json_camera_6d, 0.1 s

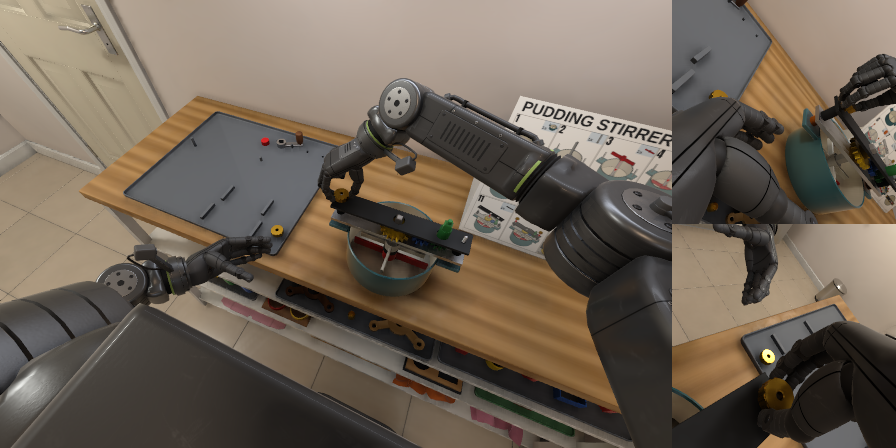R 10 -57 569, 0 59 80, -100 1 -1, 21, tips 13 21 105, 20 56 105, 5 55 106, -9 34 55, -18 33 50. L -139 60 526, 99 12 -5, -10 54 -84, 81, tips 13 10 103, 18 -89 104, 3 -90 105, -11 -90 102, -24 -88 86. Base. Camera 587, 0 -59 -81
{"right": {"position": [0.010, -0.057, 0.569], "rotation": [0.011, 0.804, -0.594, -1.000, 0.007, -0.008], "gripper": 0.021, "thumb": [0.013, 0.021, 0.105], "index": [0.020, 0.056, 0.105], "middle": [0.005, 0.055, 0.106], "ring": [-0.009, 0.034, 0.055], "little": [-0.018, 0.033, 0.050]}, "left": {"position": [-0.139, 0.060, 0.526], "rotation": [0.075, -0.833, -0.548, -0.104, 0.540, -0.836], "gripper": 0.081, "thumb": [0.013, 0.010, 0.103], "index": [0.018, -0.089, 0.104], "middle": [0.003, -0.090, 0.105], "ring": [-0.011, -0.090, 0.102], "little": [-0.024, -0.088, 0.086]}, "base": [0.000, 0.000, 0.000]}

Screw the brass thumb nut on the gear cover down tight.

{"right": {"position": [0.010, -0.057, 0.569], "rotation": [-0.234, 0.781, -0.578, -0.972, -0.185, 0.144], "gripper": 0.004, "thumb": [0.015, 0.050, 0.093], "index": [0.018, 0.043, 0.101], "middle": [0.005, 0.042, 0.099], "ring": [-0.009, 0.034, 0.053], "little": [-0.018, 0.033, 0.048]}, "left": {"position": [-0.139, 0.060, 0.526], "rotation": [0.076, -0.833, -0.548, -0.104, 0.540, -0.835], "gripper": 0.081, "thumb": [0.013, 0.010, 0.103], "index": [0.018, -0.089, 0.104], "middle": [0.003, -0.090, 0.105], "ring": [-0.011, -0.090, 0.102], "little": [-0.024, -0.088, 0.086]}, "base": [0.000, 0.000, 0.000]}
